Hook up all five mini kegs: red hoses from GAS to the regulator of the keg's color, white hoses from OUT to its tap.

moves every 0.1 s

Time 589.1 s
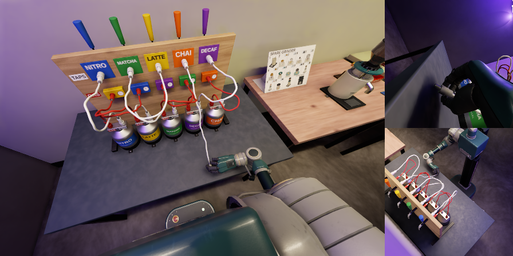C556 R525675305436571528428457446011t515535624i523562625m505561625r490540559l479540553e578628231 E484556

Rt504529487m501485493r500501498
Rt503528487
Rm500486493r499501499l500501499
Rt502527488i498485494
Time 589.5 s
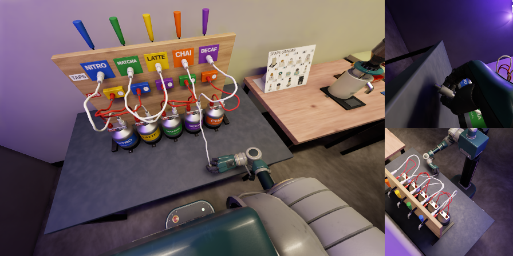C556 R525675305436571528428457446011t516535624i523561625m507561625r490541557l478541552e578628231 E484556

Rr499501499
R501497499r500501499
R502492498
R505486498
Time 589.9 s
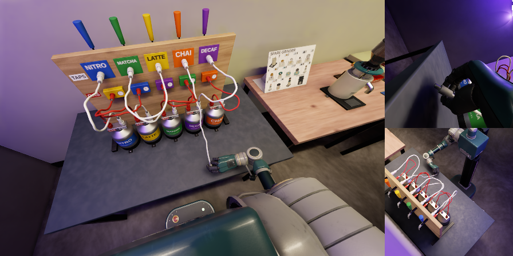C556 R526673305436571528428457446011t515535624i524561625m506561625r490542556l478542551e578627230 E484556

R508481499t503528487
R511477503
R515474507500501500500
R520472514501503501500t502529487i498484494m499485493
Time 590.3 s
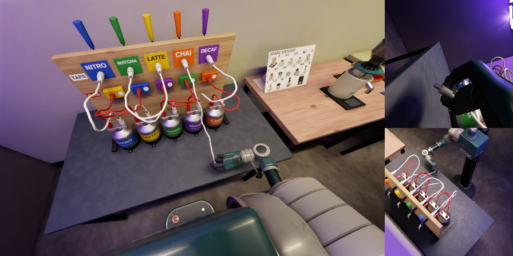C556 R531664306436571529428457446011t516535624i524561625m506561625r490543556l478542551e583624230 E484556

R525472522503505502500
R527475530505508502500
R528479535507512503500
R528482538509515504500
